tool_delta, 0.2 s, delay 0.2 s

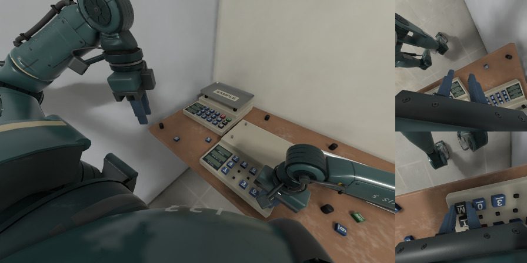R 212 437 145, 0 100 0, -72 0 69, 22. L -142 215 285, 0 100 -2, -7 2 100, 32. Base. Camera 494, 0 70 72, 100 0 0

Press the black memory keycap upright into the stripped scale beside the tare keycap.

R500499495500500500515 L500500500
